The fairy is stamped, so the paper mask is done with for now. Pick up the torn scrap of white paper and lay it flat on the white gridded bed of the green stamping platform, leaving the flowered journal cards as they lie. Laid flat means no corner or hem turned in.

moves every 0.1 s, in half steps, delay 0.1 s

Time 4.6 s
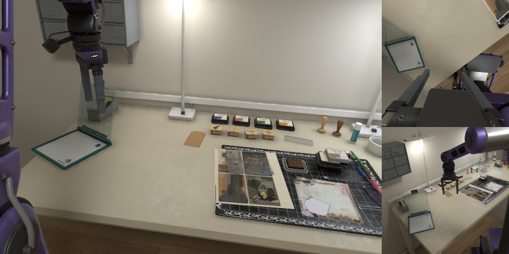C527 R444578422500600500559500420080e446483339

hold
R518504498500498500500
R548512493500494500500
R579520489500492500500
R597524487500492500500
R604526485500492500500
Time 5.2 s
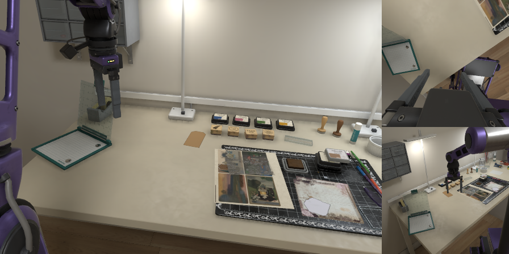C527 R456581420500600500563500422080e449483339

R607528485500492500500
R607528485500492500500
R608528486500492500500
R606526486500490500500
R607526485501490499500
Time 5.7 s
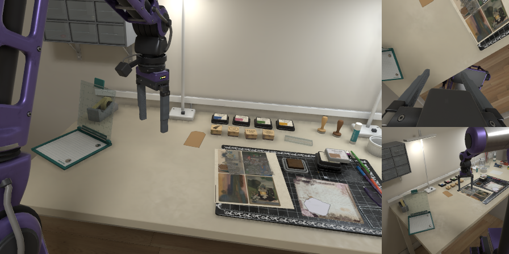C527 R485588415499600500569500427080e457485341

R607526485501492499500
R606526483500492500500
R607528485500492500500
R607528485501492499500
R608528486500492497500
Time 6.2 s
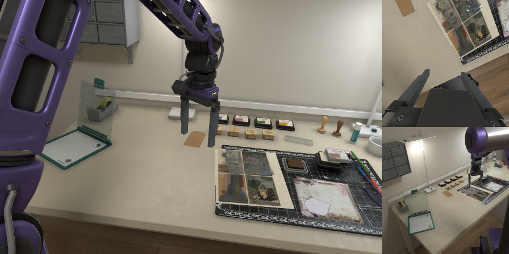C527 R513595411499600500574501433080e469490346

R607526485499492499500
R607528485500492500500
R607528485501492499500
R607532485501492499500
R604534485500492500500
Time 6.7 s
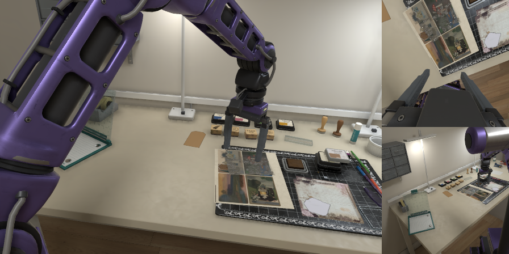C527 R542603407500600500579500439080e485499350

R604536485500492500500
R603538486501492499500
R600542486501492499500
R599546485501492499500
R596552485501492499500
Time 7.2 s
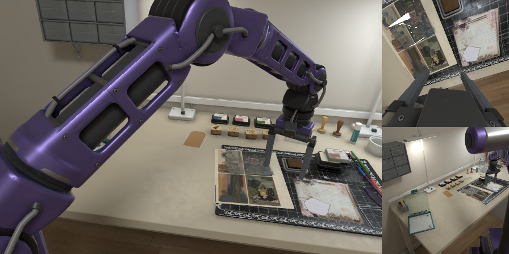C527 R570614403499600500584501446080e503516353

R596556485501494499500
R584556488500496500500
R566550491
R541534494500500497500
R518514498
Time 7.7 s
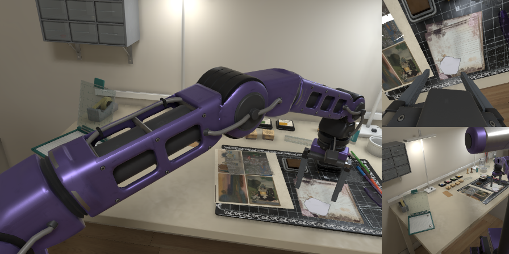C527 R591628399499600500586501449080e519543353

hold
hold
R500502500
R504518501
R510536501500502500500
R508540500
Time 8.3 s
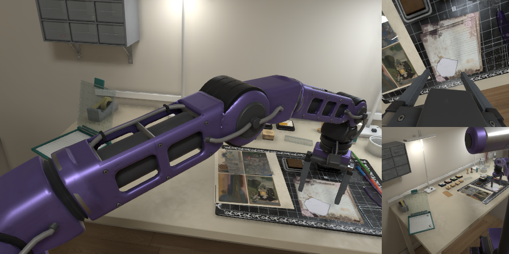C527 R593630399500600500586500449080e520547353

R506528500500502500500
R501520501
R500518500
R500514500
R500512500
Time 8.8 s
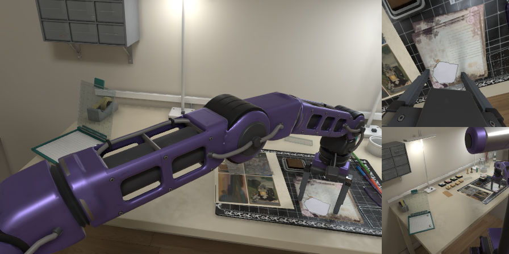C527 R594638399500600500585500448080e521554353

hold
R500510500501500501500
hold
hold
R497508500
R497504500500500500490
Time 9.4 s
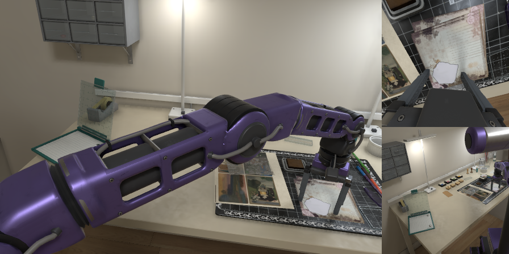C527 R594638399500600500585500448080e521554353

R497504500500500500490
R499504499499500501490
R501504499499500501490
hold
hold
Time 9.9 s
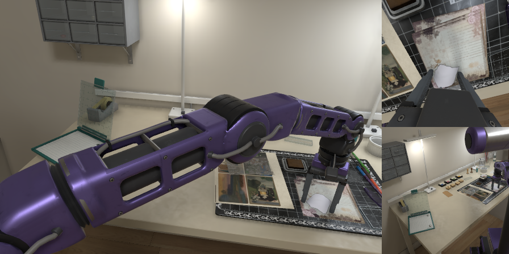C527 R594638399500600500585500448061e521554354

hold
R499498499
R499488499
R500472500
R500460500
R500454500
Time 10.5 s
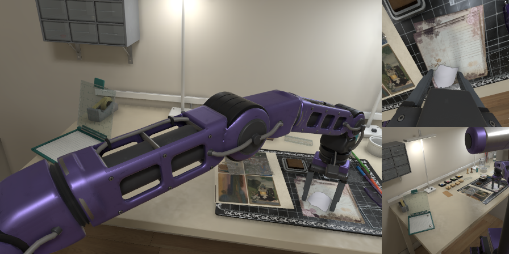C527 R594635399500600500585500448060e521552353

R499456499
R500470500
R500490500
hold
hold
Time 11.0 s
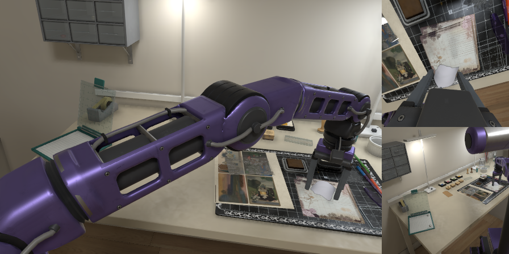C527 R594627399500600500585500448060e520548353

R474488511
R443478520
R418468530
R406470533
R398470536
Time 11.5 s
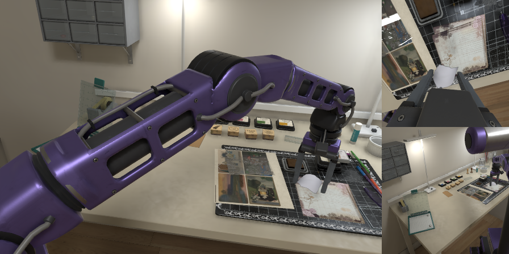C527 R584623403500600500585500448060e514534355

R398474536
R397478538
R397482538
R397484535
R395486536
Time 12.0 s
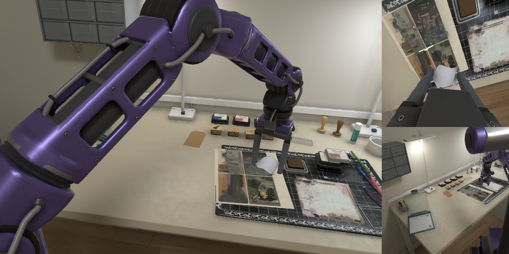C527 R556616413501600500585499448060e498515358

R397488538
R395492536
R397494538
R397496538
R395498536
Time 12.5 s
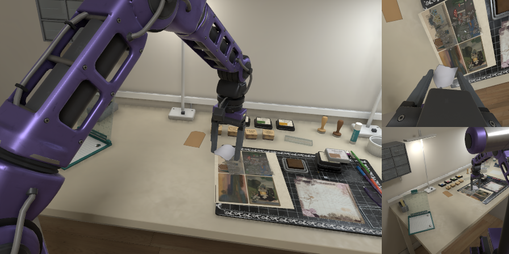C527 R528613423501600500585500448060e484506360

R395498536501500501500e447486513
R394500538
R397500538
R398500536
R395500536
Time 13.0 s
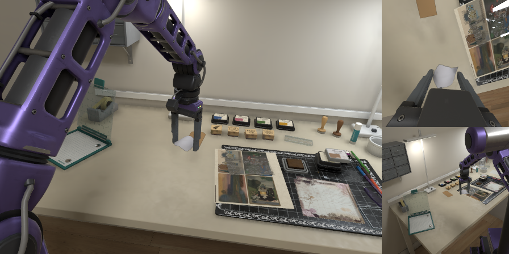C527 R500613433500600500585500447060e470503364

R395500536
R397500538
R397502538
R397506535
R395508536
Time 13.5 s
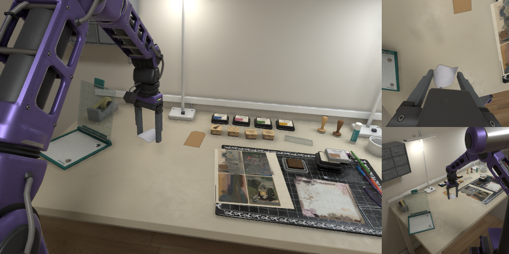C527 R472613443500600500585500447060e457504369

R395508536
R397510538
R397512538
R398516536
R397518535
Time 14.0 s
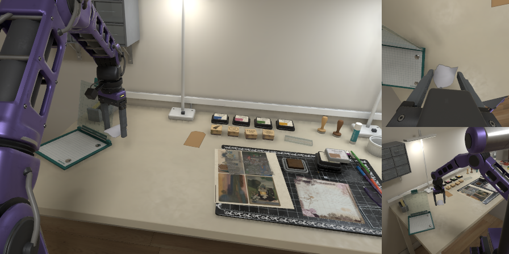C527 R444616453500600500585500448060e445511375

R397520535
R398522536
R401528536
R405532535
R418530530
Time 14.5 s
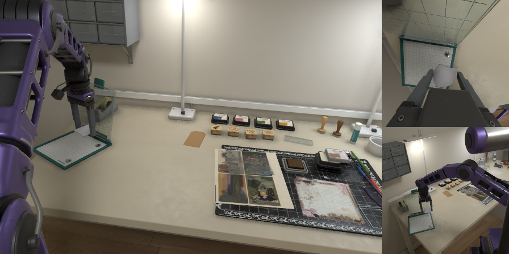C527 R417621463500600500585500448060e431524383

R434524524
R464514513
hold
hold
hold
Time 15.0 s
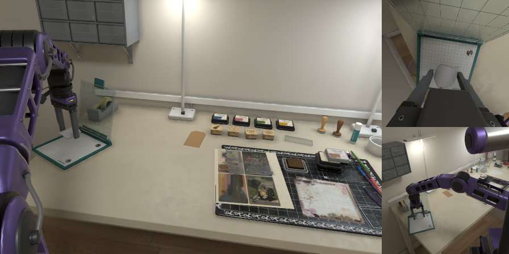C527 R403627468500600500585500448060e424536387

hold
hold
R500524500499500501500
R500548497
R500554497
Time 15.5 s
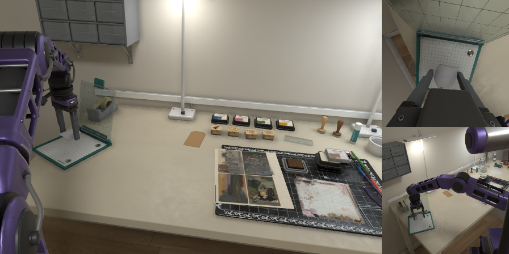C527 R403630468500600500585500448060e424537387

R499540499
R499526499
R499516499
R500508500
hold
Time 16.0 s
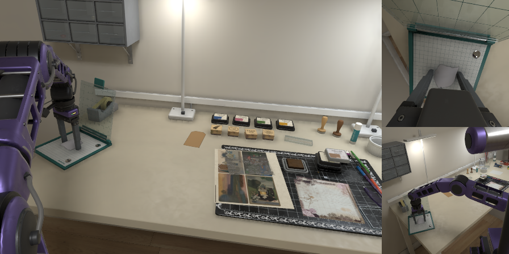C527 R403638467500600500585500448060e424542388

hold
hold
R500498500500500500520
hold
hold
hold
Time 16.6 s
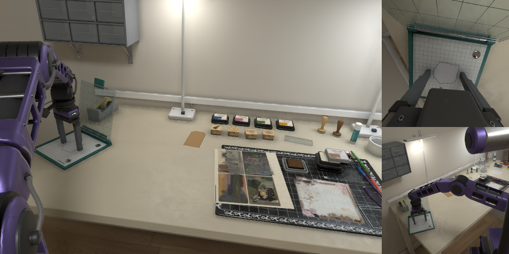C527 R403638468500600500585500448080e424542388

R500496500
R500490500
R500474500
R500452500
R500430500
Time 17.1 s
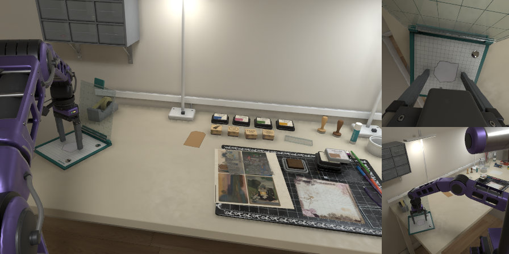C527 R403636468500600500585500448080e424540388

R501414499
R501412499
R500418500
R500440500
R500472500
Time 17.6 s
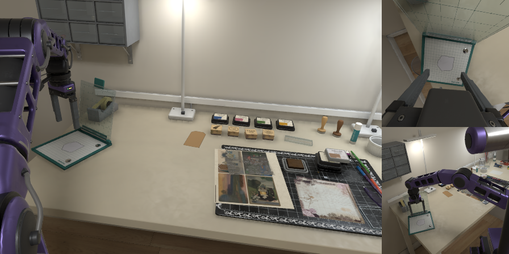C527 R403614468500600500585501448080e425531384

R500496500
hold
hold
hold
hold
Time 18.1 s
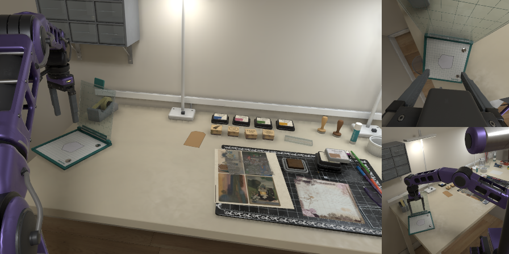C527 R403611468500600500585500448080e425530384

hold
hold
hold
hold
hold
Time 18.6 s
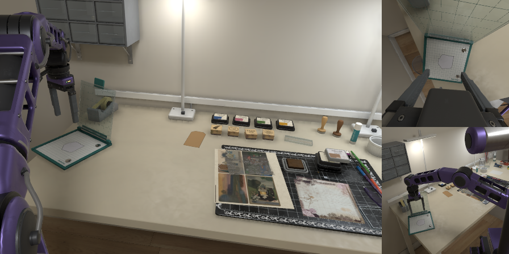C527 R403611468500600500585500448080e425530384

done
